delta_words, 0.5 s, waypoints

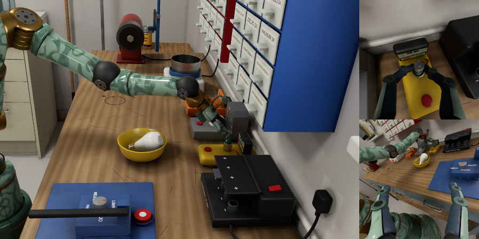R -385 385 644, 72 28 63, 55 32 -77, 83, tips 0 -50 96, 0 49 97. L 167 494 904, 72 67 -18, -25 0 -97, 9, tips 0 10 96, 0 -10 96. Camera 585, 3 45 89, 100 -6 0

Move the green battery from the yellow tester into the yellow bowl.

R right 0 tipaway 0 L left 54 up 35 away 5 tipleft 2 close 9t500493497i500512495
